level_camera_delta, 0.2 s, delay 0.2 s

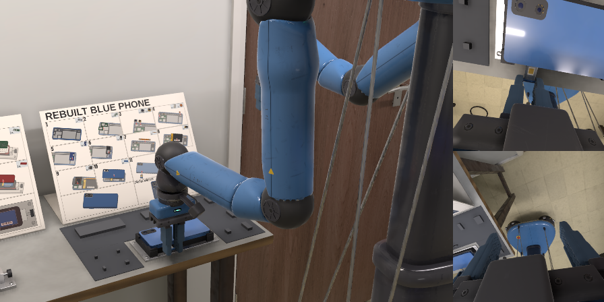R 157 509 1630, 0 100 0, 93 0 36, 94. L -104 729 1200, 0 100 0, 85 0 52, 18. Base. Camera 764, 1 37 93, 100 -3 0

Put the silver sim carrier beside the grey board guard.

R500500500 L498500502500500500493 B500500500
